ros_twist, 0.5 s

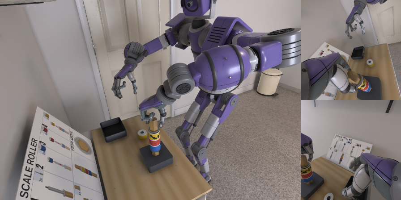R 524 66 236, 4 42 -91, 98 16 11, 64, tips 15 8 124, 24 86 125, 6 86 125, -10 40 66. L 507 295 213, 0 1 -100, -60 80 1, 23, tips 15 -20 124, 15 -73 125, 7 -44 74, -10 -40 66. Base. Camera 712 745 607, -35 -78 -51, -90 44 -7

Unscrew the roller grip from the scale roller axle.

right_twist: {linear: {x: 0.000, y: 0.000, z: 0.000}, angular: {x: 0.00, y: 0.00, z: 0.00}}
right_gripper: {position: 0.064}
right_thumb: {thumb_x: 0.000, thumb_y: 0.000, thumb_z: 0.000}
right_index: {index_x: 0.000, index_y: 0.000, index_z: 0.000}
right_middle: {middle_x: 0.000, middle_y: 0.000, middle_z: 0.000}
right_ring: {ring_x: 0.000, ring_y: 0.000, ring_z: 0.000}
left_twist: {linear: {x: 0.000, y: -0.002, z: 0.001}, angular: {x: -0.02, y: -0.01, z: -0.60}}
left_gripper: {position: 0.000}
left_thumb: {thumb_x: 0.002, thumb_y: -0.030, thumb_z: -0.008}
left_index: {index_x: 0.004, index_y: 0.029, index_z: -0.008}
left_middle: {middle_x: 0.000, middle_y: 0.000, middle_z: -0.005}
left_ring: {ring_x: 0.000, ring_y: 0.000, ring_z: -0.006}
cmd_vel: {linear: {x: 0.000, y: 0.000}, angular: {z: 0.000}}
